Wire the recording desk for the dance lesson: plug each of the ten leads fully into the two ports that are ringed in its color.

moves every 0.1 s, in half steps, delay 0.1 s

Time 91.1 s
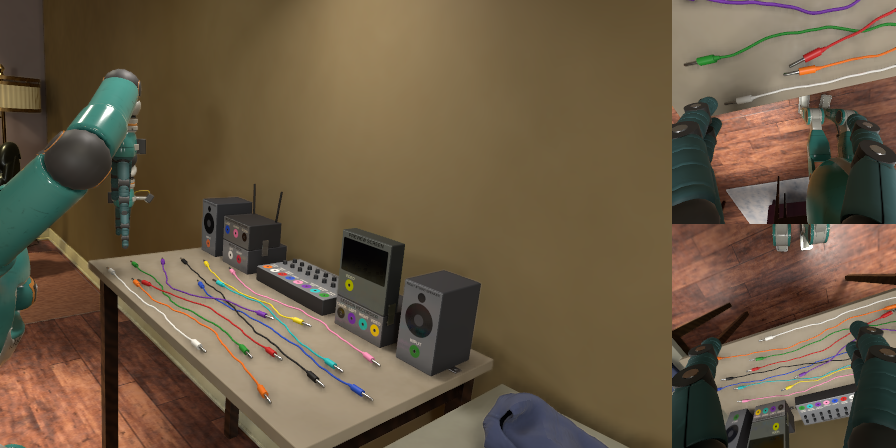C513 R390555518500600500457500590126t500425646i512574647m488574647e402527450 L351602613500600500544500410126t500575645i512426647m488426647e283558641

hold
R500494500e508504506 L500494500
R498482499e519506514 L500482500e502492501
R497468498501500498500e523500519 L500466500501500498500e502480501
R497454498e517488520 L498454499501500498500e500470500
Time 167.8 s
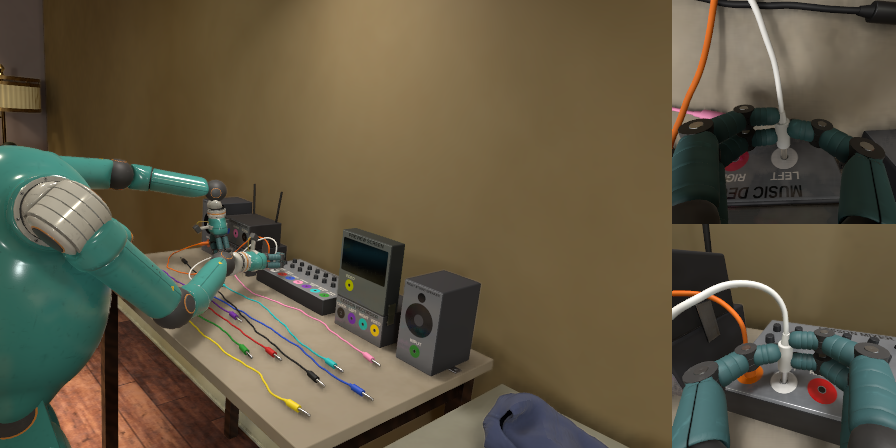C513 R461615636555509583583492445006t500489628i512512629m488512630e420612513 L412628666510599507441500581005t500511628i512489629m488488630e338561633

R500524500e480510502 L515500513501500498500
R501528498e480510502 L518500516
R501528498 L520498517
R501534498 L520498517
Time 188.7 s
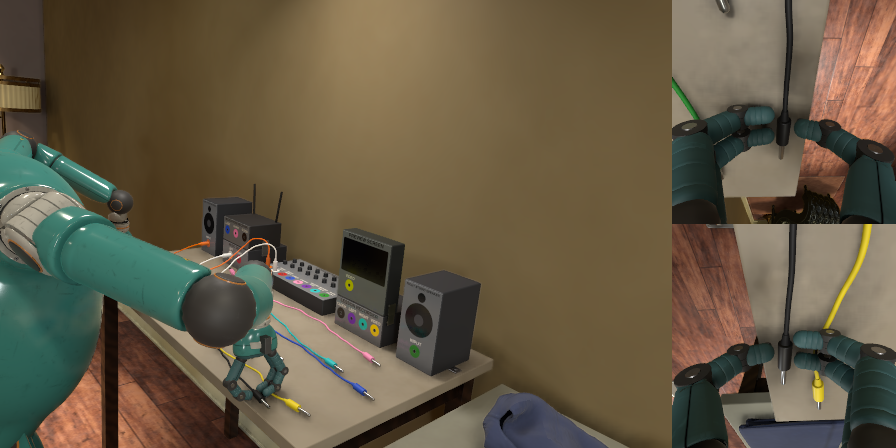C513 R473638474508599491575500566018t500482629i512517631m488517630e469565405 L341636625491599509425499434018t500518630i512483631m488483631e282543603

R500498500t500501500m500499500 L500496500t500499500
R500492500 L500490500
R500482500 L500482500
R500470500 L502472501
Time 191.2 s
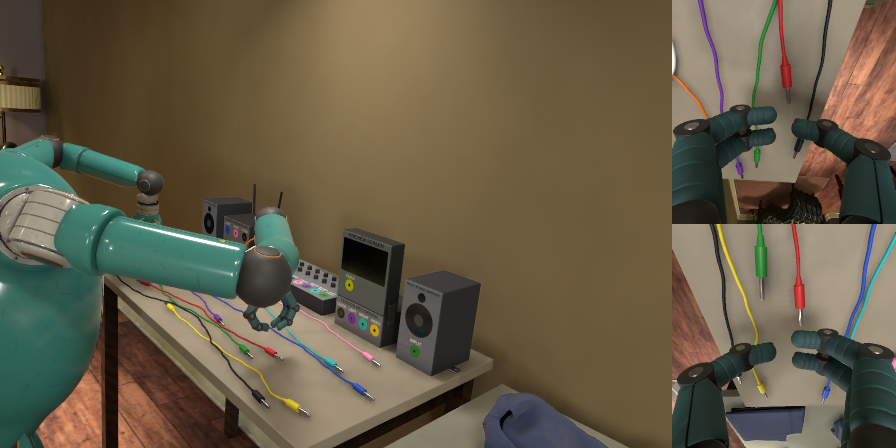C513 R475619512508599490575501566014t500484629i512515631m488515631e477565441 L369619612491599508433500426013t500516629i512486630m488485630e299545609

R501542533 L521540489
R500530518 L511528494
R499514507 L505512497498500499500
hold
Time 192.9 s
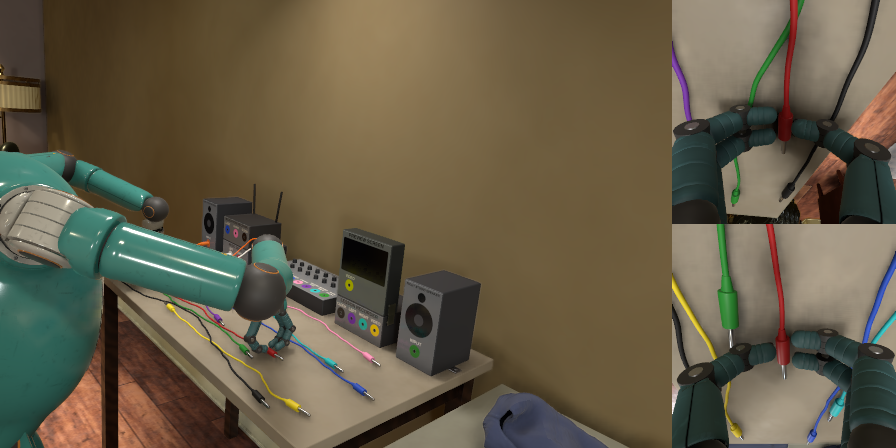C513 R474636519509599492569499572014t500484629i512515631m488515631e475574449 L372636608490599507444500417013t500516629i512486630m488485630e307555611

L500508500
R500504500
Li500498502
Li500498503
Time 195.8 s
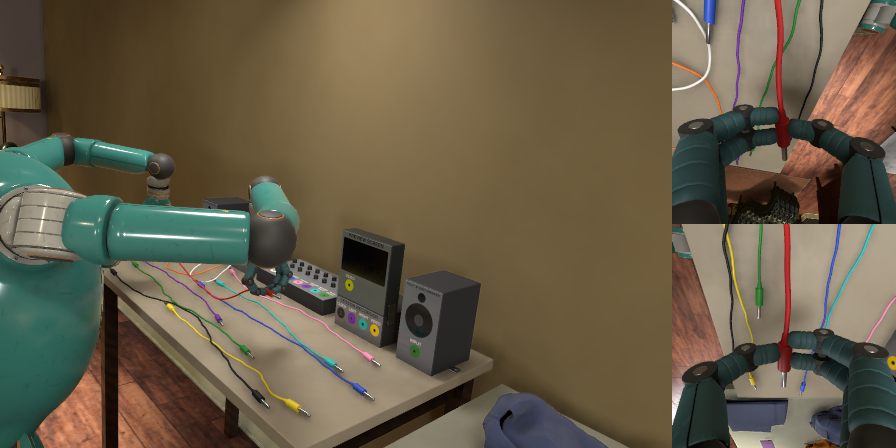C513 R469603523509599492569500572006t500489628i512511629m488512630e477552454 L377603605490599508444501417006t500511629i512488630m488488631e308542611

hold
hold
B501500500
B510501500
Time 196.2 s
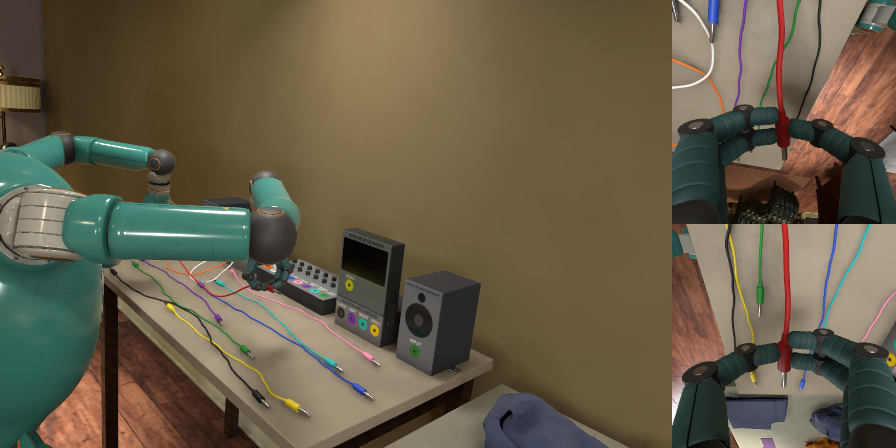C513 R470601523509599491569500572006t500489628i512511629m488512630e477552455 L377601606490599508444501417006t500511629i512488630m488488631e308542611

B525501500
B538501500
B542501500
R506504502 B536502500
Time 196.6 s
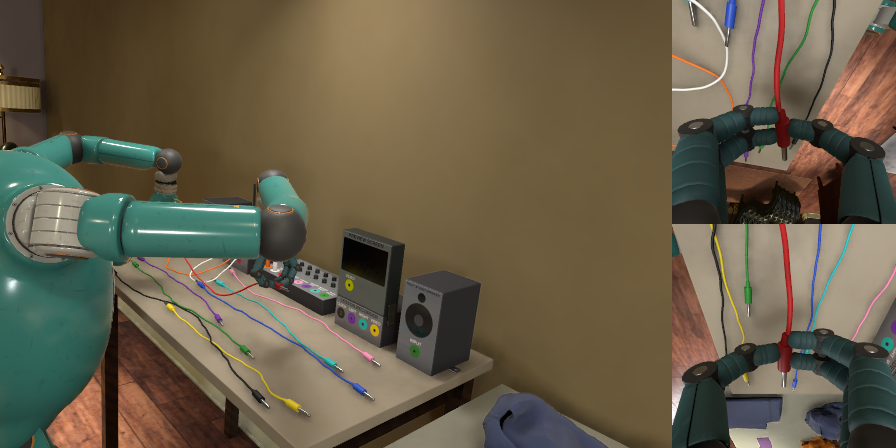C513 R473600527509599492569499572006t500489628i512511629m488512630e484552461 L381601609490599508444501417006t500511629i512488630m488488631e315542617

B520501500
hold
hold
hold
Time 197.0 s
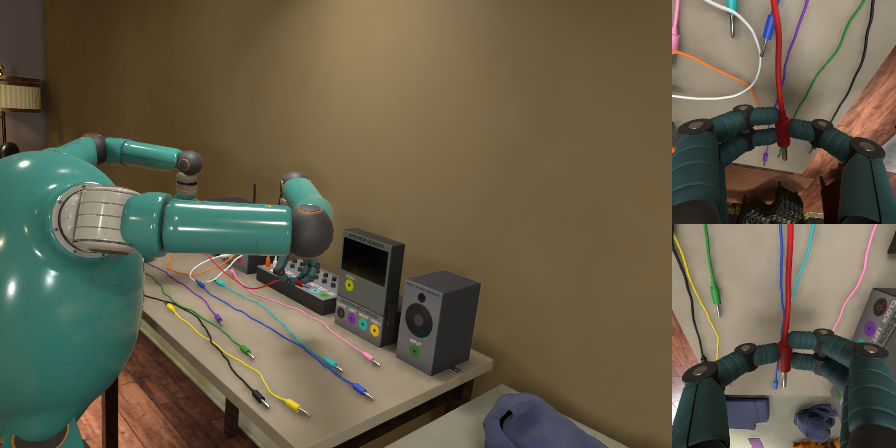C513 R484601537508599491569501572006t500489628i512511629m488512630e491552468 L391601620490599507444500417006t500511629i512488630m488488631e322542624

hold
hold
hold
hold
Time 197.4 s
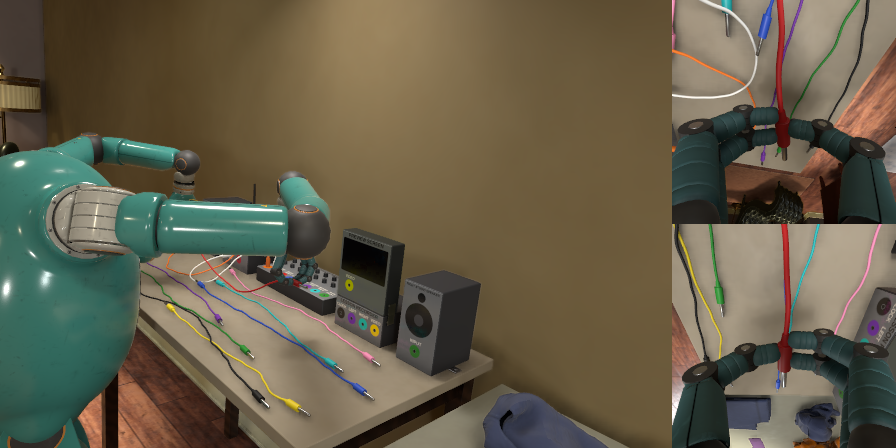C513 R483602536508599491569500572006t500489628i512511629m488512630e491552467 L391601619490599507444500417006t500511629i512488630m488488631e322542624

hold
R499500504503502500500 L502500501500502500500
R499498510506504500500 L505498504500508500500
R497492516511506502500 L506492508499514502500
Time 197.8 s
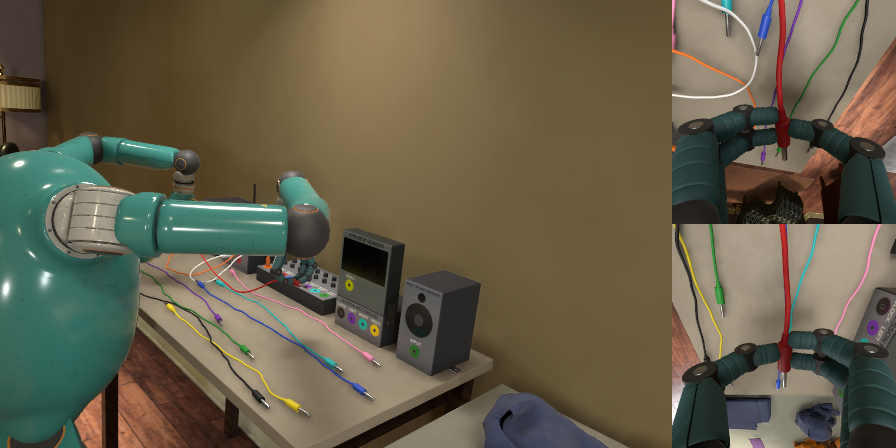C513 R483601537509599492570500572006t500489628i512511629m488512630e491552467 L390601619490599508444501417006t500511629i512488630m488488631e322542624

R493488523517510502500 L508488509499520502500
R491486532523514501500 L512486513499526502500
R488484540527516503500 L514482518499532502500
R487482545530518502500 L514480520499536502500
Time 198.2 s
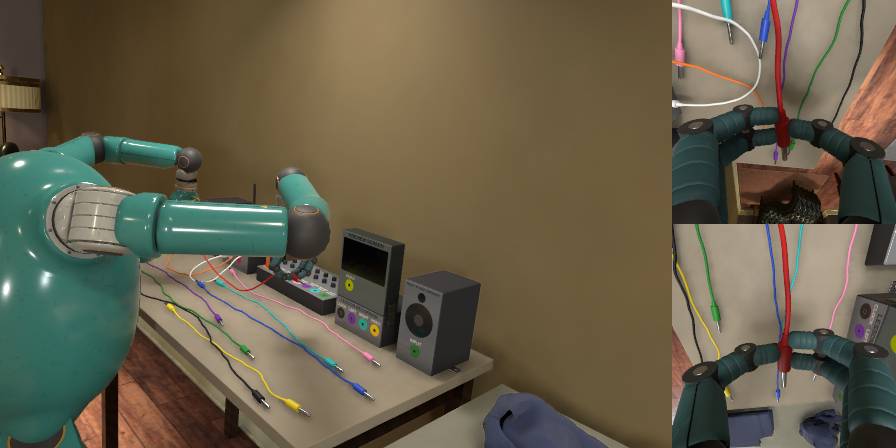C513 R482599542508600503575492566006t500489628i512511629m488512630e491552467 L392599621490599509432500426006t500511629i512488630m488488631e323542624

R487482545531520504500 L515480519499536502500
R486482543531518504500 L515482519499536502500
R487482542533518502500 L515480519500538503500
R487482545533518502500 L515480519500538503500
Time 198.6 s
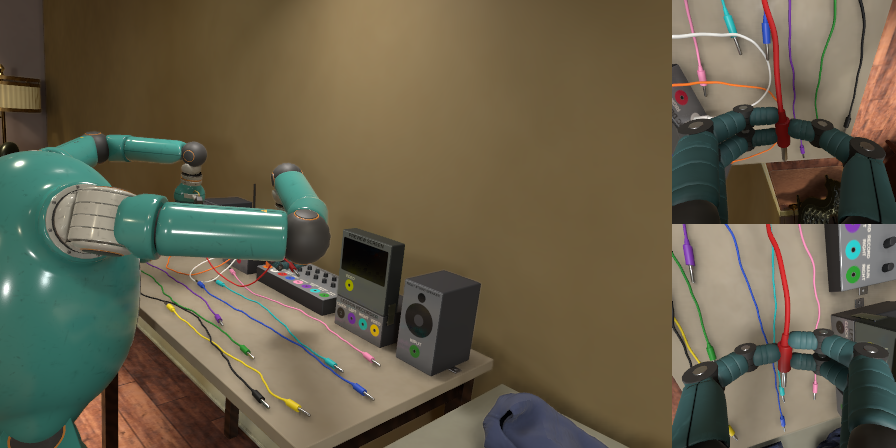C513 R479596551507597522582482554006t500489628i512511629m488512630e491554466 L395595624492599510417499444006t500511629i512488630m488488631e325541624

R487482548530520502500 L517482520499536502500
R485486551530518502500 L516486522499536502500
R484488555533518502500 L516488522499536502500
R484490558533518502500 L518490522499536502500
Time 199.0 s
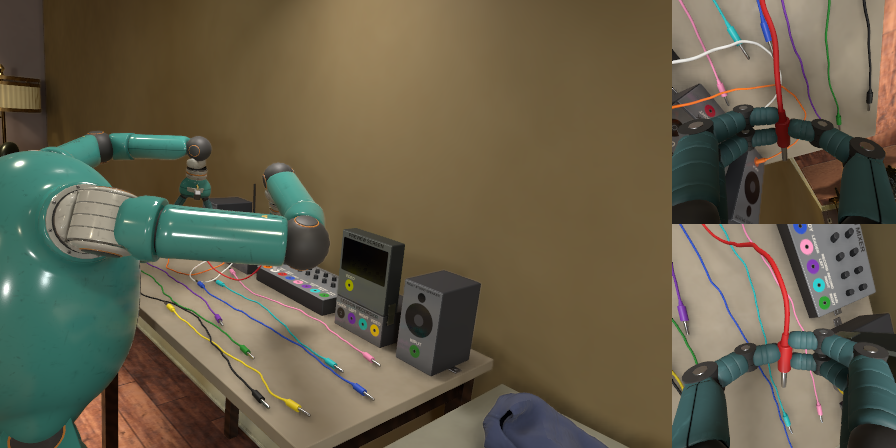C513 R476591561510590542589473536006t500489628i512511629m488512630e491557466 L399591629494599512405498469006t500511629i512488630m488488631e328540624

R484490558533520502500 L520490523499538502500
R484490561533520502500e492522527 L519492524499538502500
R483492562530518502500 L517492523499536502500
R483492562530518502500 L517492523499536502500
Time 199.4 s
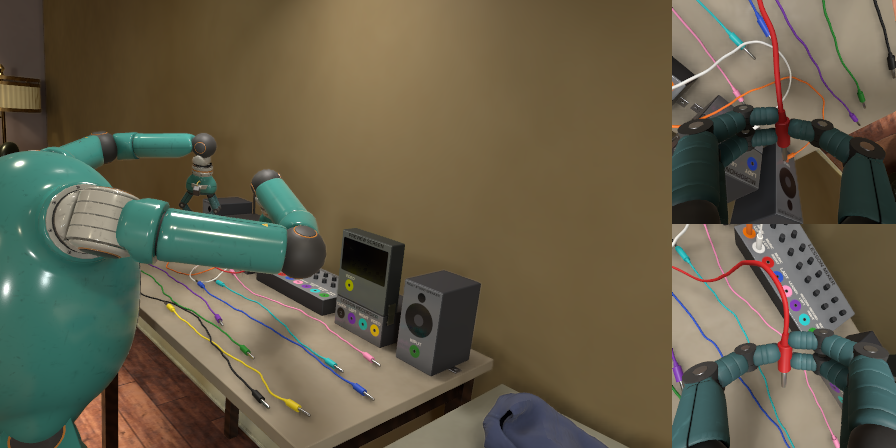C513 R473589576517576563594468513006t500489628i512511629m488512630e489562471 L403589634496599513400496500006t500511629i512488630m488488631e330540624

R483494562533518502500 L519492524499536502500
R484492561533518502500 L519492524499536502500
R484492561531520501500 L519492524499538502500
R484492563531520501500 L517496523499538502500e514494499
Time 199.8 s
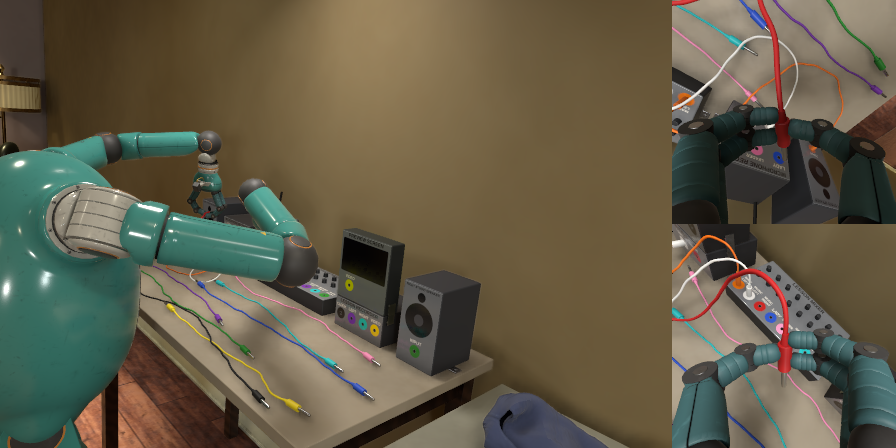C513 R469587589525561575595469494006t500489628i512511629m488512630e486570479 L407587639499599513404495527006t500511629i512488630m488488631e334541624

R483494565533518502500 L516506522499536502500
R485502562533518502500e462544546 L515524519500534500500
R488510562530520502500e457546545 L514546518499532502500
R494522564533520502500e450552544 L512568516499532502500
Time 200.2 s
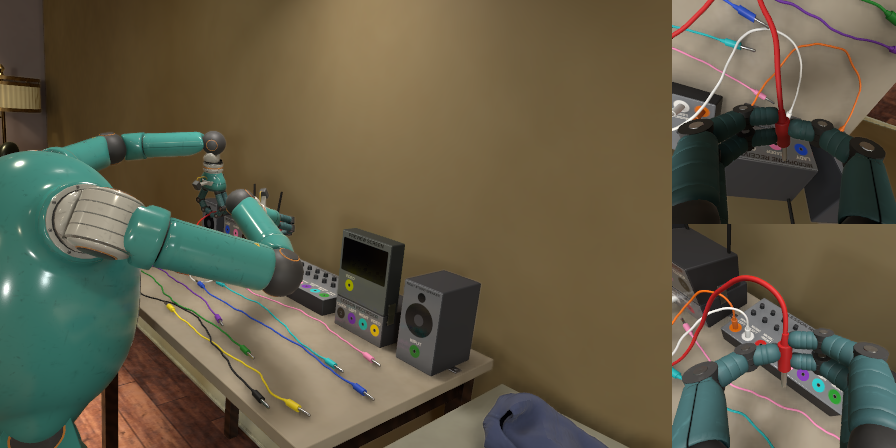C513 R466585603535543583593475474006t500489628i512511629m488512630e478579490 L411588644502599513414495551006t500511629i512488630m488488631e336541624

R500536564533520502500 L509586514499530502500
R505548561531518501500 L508598512500528500500
R508556558528518501500e424568535 L509598511500526500500
R510562552526516501500e414570528 L511592512500522500500
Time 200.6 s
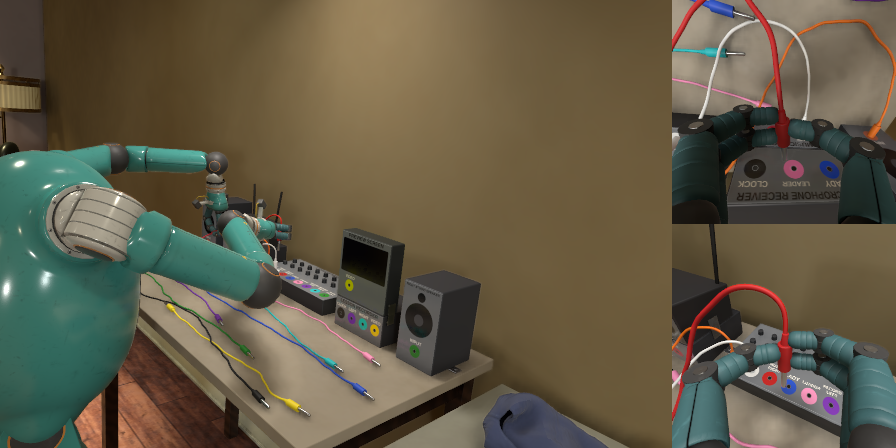C513 R466592617546524585589485456006t500489628i512511629m488512630e467591499 L413606647503599512428494569006t500511629i512488630m488488631e337549625

R510560543521512500500e412564524 L514584512500518500500
R510552531514508499500e427546516 L512566513500512500500
R508544518508504499500e445532511 L511550509500506500500i500510495
R508528509e465520504 L508528507
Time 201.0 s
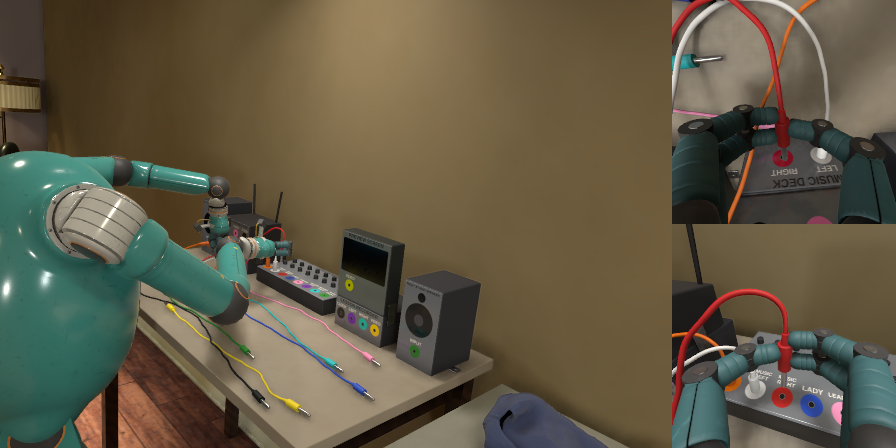C513 R467604627554512583584493447006t500489628i512511629m488512630e449604504 L416624650504599512438493578006t500511629i512488630m488488631e341558624

R506518502500502500500e479512503 L505516504
R503508500 L503508503
hold
hold
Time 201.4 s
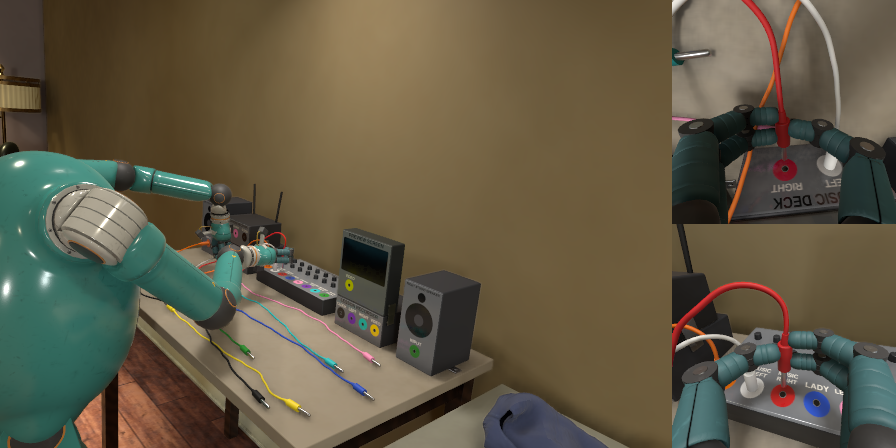C513 R468608628555511583584494445006t500489628i512511629m488512630e444607505 L417628651505599512439493579006t500511629i512488630m488488631e342560624

hold
R500504500 L502500501501502498500
R499508502501500498500e486510498 L506500505503504497500
R499514502e479514500 L508500509502504494500
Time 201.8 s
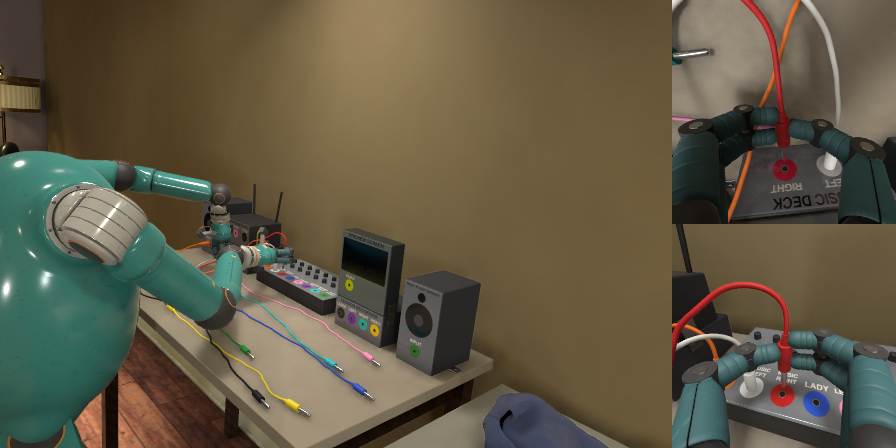C513 R468608628555511583584494445006t500489628i512511629m488512630e444607505 L417628652505599512439493579006t500511629i512488630m488488631e342560624

R497518500501500496500e480514498 L511500512502504494500
R498518499e483510498 L511500512
R500520500e482510500 L513500509501502498500
R502518501e482508500 L515498510
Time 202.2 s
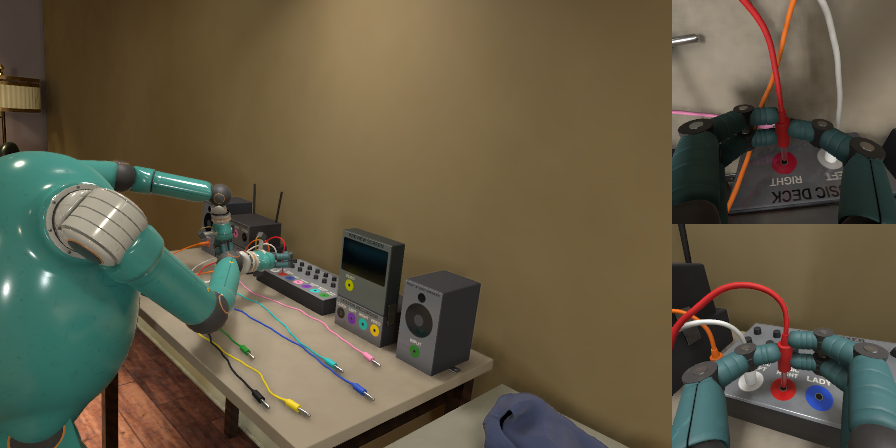C513 R468612628555509583583493445006t500489628i512511629m488512630e440610505 L419628654509599514441494580006t500511629i512488630m488488631e343560624

R500522500e482510500 L514502512
R500518500e484508500 L514500512
R500520500e484508500 L514500512
R500524500e483508498 L515500513
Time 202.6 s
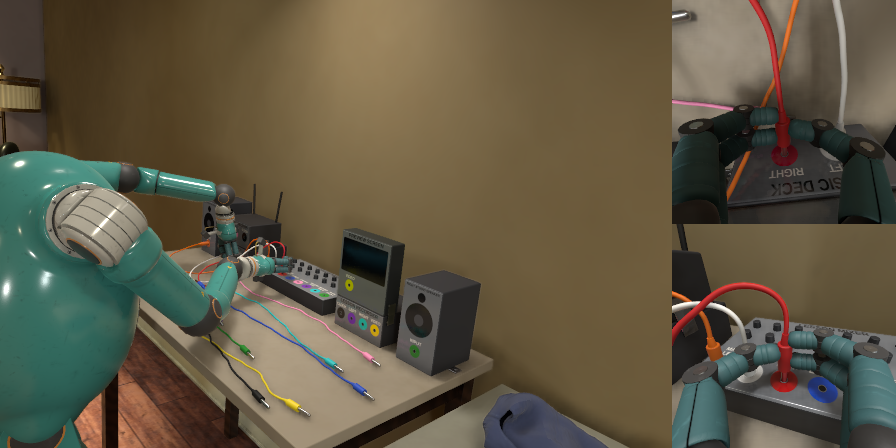C513 R468615628555509583584493445006t500489628i512511629m488512630e436611505 L422628656509599514441494581006t500511629i512488630m488488631e346561623

R501526499e484506500 L518500516t500487492i500511495m500513493
R501528499e489504498 L518500516t500485490i500512493m500514492
R501530499 L521498516t500484489i500514493m500516491
R501530499 L516498515i500514492
